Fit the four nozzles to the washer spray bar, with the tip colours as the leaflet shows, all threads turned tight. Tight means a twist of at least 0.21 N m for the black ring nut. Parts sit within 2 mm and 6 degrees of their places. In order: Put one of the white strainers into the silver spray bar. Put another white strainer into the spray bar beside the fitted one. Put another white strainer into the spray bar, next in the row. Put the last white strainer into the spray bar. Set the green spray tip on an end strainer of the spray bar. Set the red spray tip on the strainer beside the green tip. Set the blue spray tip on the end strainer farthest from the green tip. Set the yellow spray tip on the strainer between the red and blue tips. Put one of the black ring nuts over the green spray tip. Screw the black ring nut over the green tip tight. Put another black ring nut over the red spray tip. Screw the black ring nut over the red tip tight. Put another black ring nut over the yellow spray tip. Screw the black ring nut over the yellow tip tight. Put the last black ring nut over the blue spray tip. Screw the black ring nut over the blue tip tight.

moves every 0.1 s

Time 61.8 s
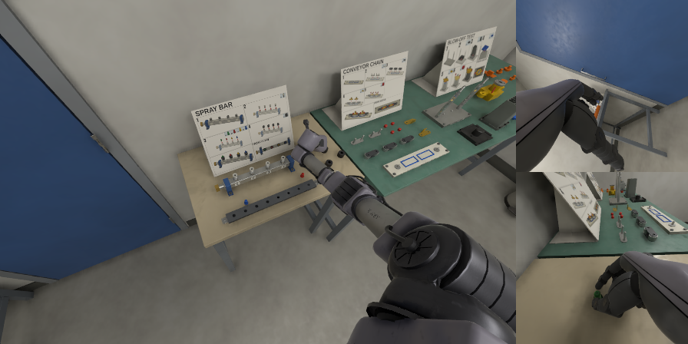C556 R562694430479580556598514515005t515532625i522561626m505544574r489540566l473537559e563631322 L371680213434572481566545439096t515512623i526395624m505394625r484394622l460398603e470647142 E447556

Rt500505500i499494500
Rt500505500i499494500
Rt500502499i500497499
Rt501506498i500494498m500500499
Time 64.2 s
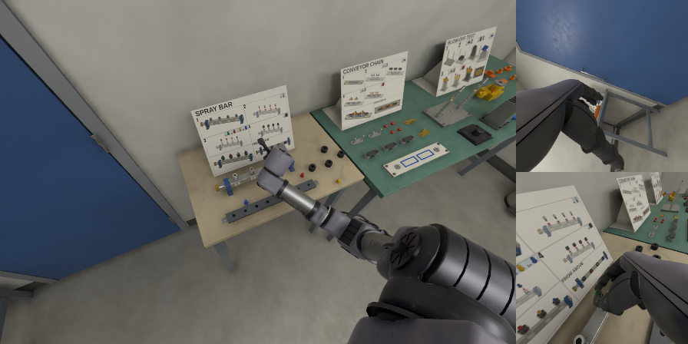C556 R503668386451580534572514568000t514536624i521557626m505545563r488543556l472540551e567647298 L371680213434572481566545439096t515512623i526395624m505394625r484394622l460398603e470647142 E447556

R456500468500488500500t503506498i500494498m500500501r500500501l500500501
R458502468500488501500t502506498m500500502r500499502l500499502
R462503471500490501500m500499503
R468505476500494500500r500499502l500499502
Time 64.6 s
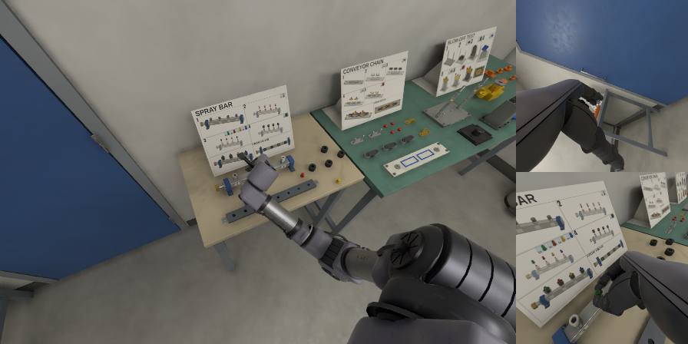C556 R486669373447580527560514578001t515535624i521557626m505544565r488542558l473539552e552652285 L371680213434572481566545439096t515512623i526395624m505394625r484394622l460398603e470647142 E447556

R476505482500496500500
R485504489
R493503495
R497501498
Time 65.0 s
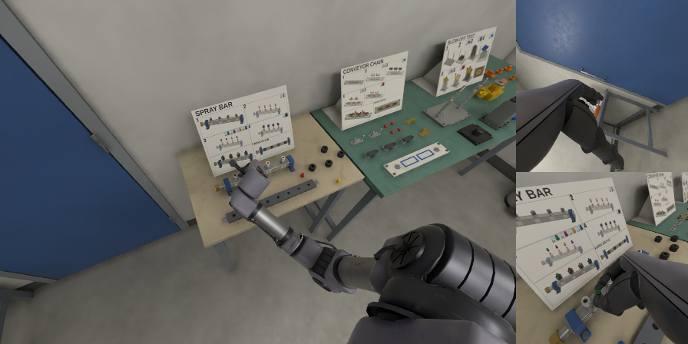C556 R480670368446580525558514580000t515535624i521557626m505544566r488541559l473539553e545653279 L371680213434572481566545439096t515512623i526395624m505394625r484394622l460398603e470647142 E447556

R499500499
hold
hold
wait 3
R494501502501500499500
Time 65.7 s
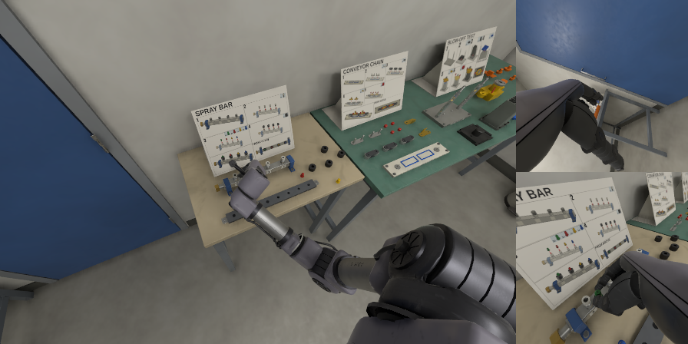C556 R480670368446580525558514580000t515535624i521557626m505544566r488541559l473539553e545653278 L371680213434572481566545439096t515512623i526395624m505394625r484394622l460398603e470647142 E447556

R489501505
R485500506502500498500
R485501507
R489503504501500499500
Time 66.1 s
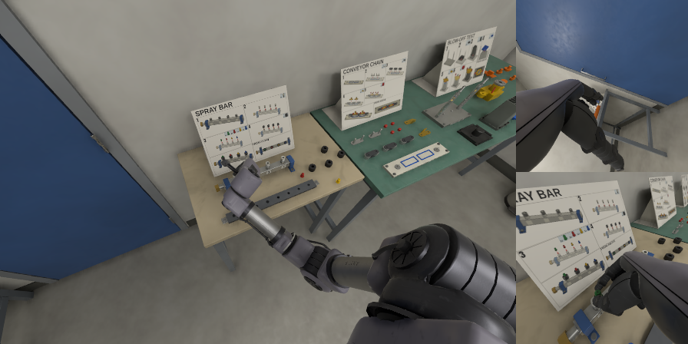C556 R474671371448581527559511580000t515535624i521557626m505544566r488541559l473539553e538652279 L371680213434572481566545439096t515512623i526395624m505394625r484394622l460398603e470647142 E447556

R495504502
R498504501
R499505501
R500505500
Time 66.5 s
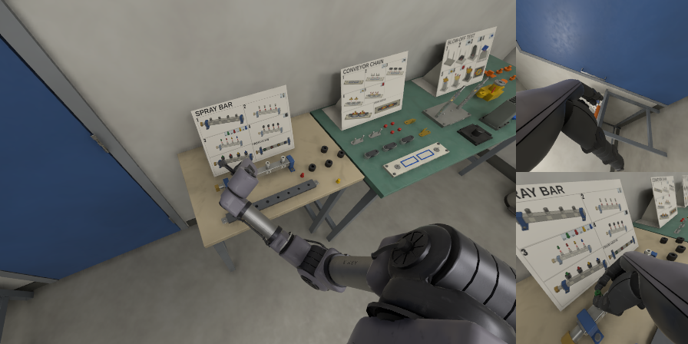C556 R473673371448581527559511580000t515535624i521557626m505544566r488541559l473539553e537652280 L371680213434572481566545439096t515512623i526395624m505394625r484394622l460398603e470647142 E447556

R501506500
R500504500
R500503500
hold
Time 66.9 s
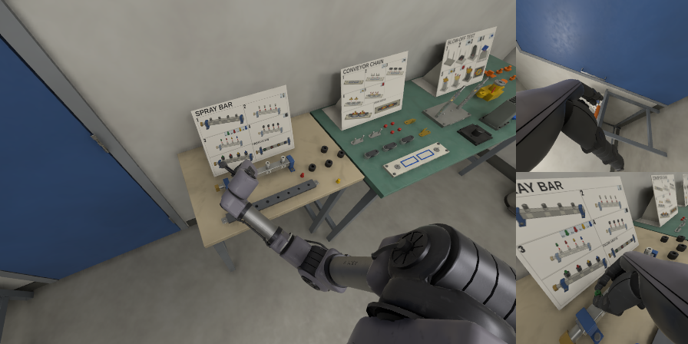C556 R473674371448581527559511580000t515535624i521557626m505544566r488541559l473539553e537652279 L371680213434572481566545439096t515512623i526395624m505394625r484394622l460398603e470647142 E447556

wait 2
Rt501503499i500497499
Rt499500500i500499500
Rt500499500i500501500
hold
Rt500499500i500501500
Rt500499500i500501500
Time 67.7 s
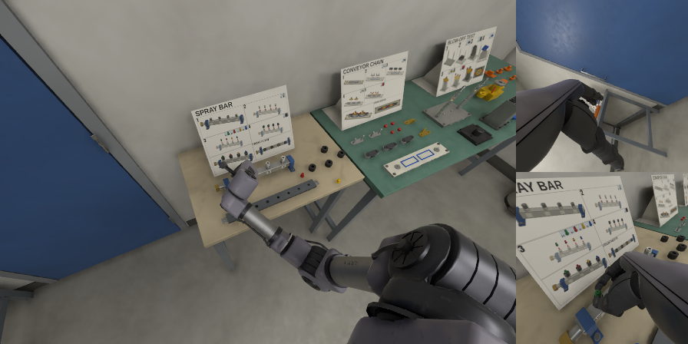C556 R473675371448581527559511580003t515534625i521559626m505544566r488541559l473539553e537652279 L371680213434572481566545439096t515512623i526395624m505394625r484394622l460398603e470647142 E447556

Rt500495500i500505500
Rt500496500
Rm500500503r500499503l500499502
Ri500501500m500500506r500499505l500499504
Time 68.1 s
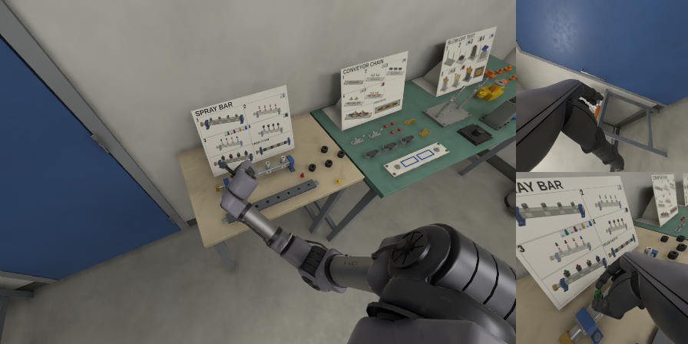C556 R473675371448581527559511580009t515530625i522563626m505544566r488541559l473539553e537652279 L371680213434572481566545439096t515512623i526395624m505394625r484394622l460398603e470647142 E447556

Rm500500506r500499505l500499505
Rm500500505r500500504
Rl500500502
Rr500500502l500500501
Rm500500501
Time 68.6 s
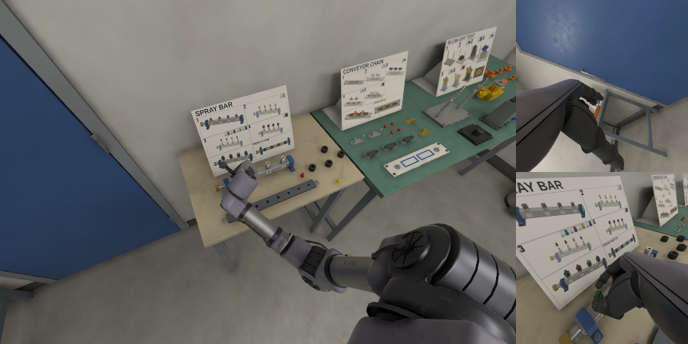C556 R473675371448581527559511580009t515529624i522564626m505544574r489540566l473538559e537652279 L371680213434572481566545439096t515512623i526395624m505394625r484394622l460398603e470647142 E447556

R500497500t500497500i500502500
R500491500i500503500
R508487501500501500500
R523485502499503500500
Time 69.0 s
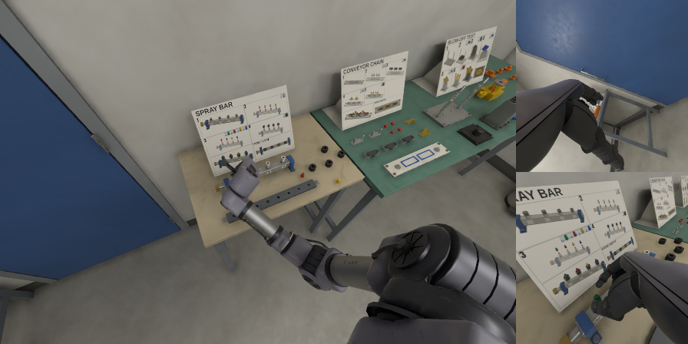C555 R484669367449581528560511579013t514527625i522566626m505544574r489540566l473538559e546650275 L379678210433572482565545439096t515512623i526395624m505394625r484394622l460398603e478645138 E447556

R537491503499505499500
R546500503499507499500
R549508503499508500500
R551512504498508500500
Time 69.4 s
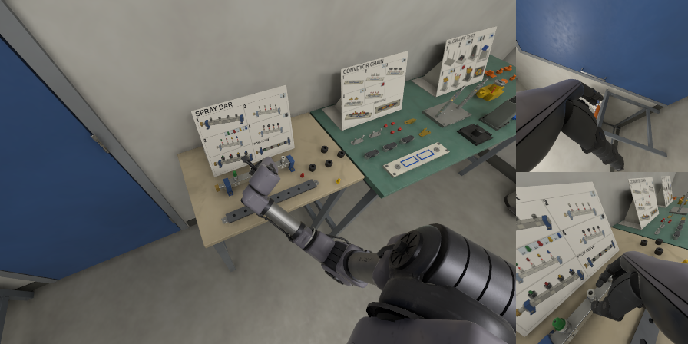C556 R495671373452582532568512573014t514526625i522567626m505544574r489540566l473538559e554653283 L371680213434573482566545439096t515512623i526395624m505394625r484394622l460398603e470647142 E447556

R550512504498507499500
R550512504499507499500
R549513503499508499500
R549513503498508499500
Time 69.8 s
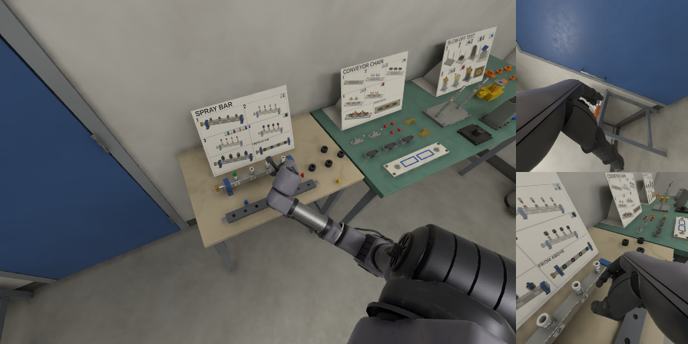C556 R517677375456583535576512564014t514526625i522567626m505544574r489540566l473538559e576648287 L371680213434573482566545439096t515512623i526395624m505394625r484394622l460398603e470647142 E447556

R550513504498508499500
R549512505499507499500
R543511504499506499500
R535509502499506499500
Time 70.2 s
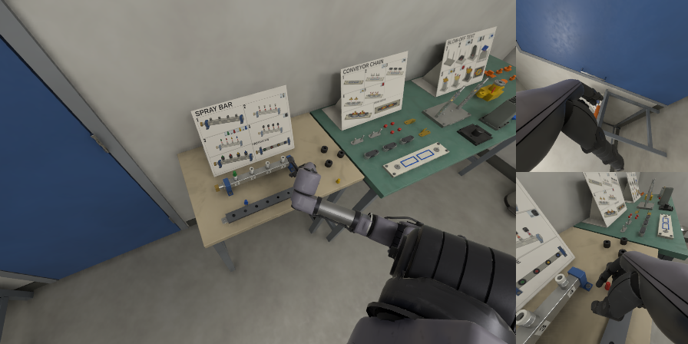C556 R535681376461584538581513557014t514526625i522567626m505544574r489540566l473538559e597637292 L371680213434573482566545439096t515512623i526395624m505394625r484394622l460398603e470647142 E447556

R525506501499504500500
R516504501499503500500
R509502501
R503501500
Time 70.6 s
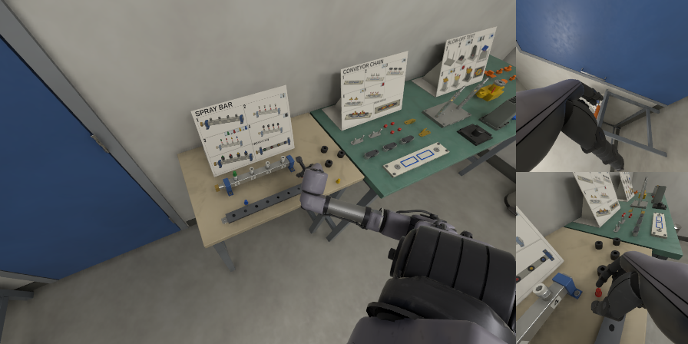C556 R543683377462584539584513553014t514526625i522567626m505544574r489540566l473538559e604631295 L371680213434573482566545439096t515512623i526395624m505394625r484394622l460398603e470647142 E447556

R501501500
hold
hold
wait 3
R502503502
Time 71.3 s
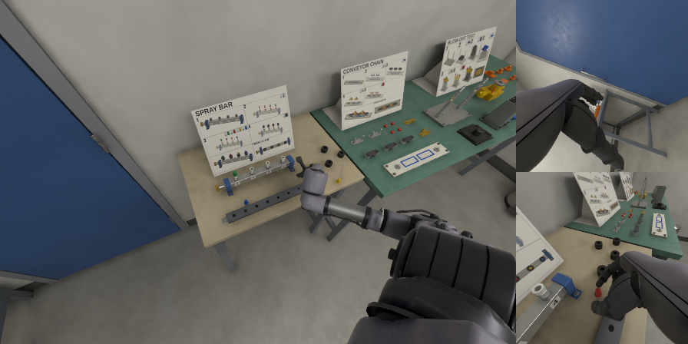C556 R543684377463584539584513553014t514526625i522567626m505544574r489540566l473538559e604631295 L371680213434572481566545439096t515512623i526395624m505394625r484394622l460398603e470647142 E447556

R504506504
R506512507
R507516509
R506517508
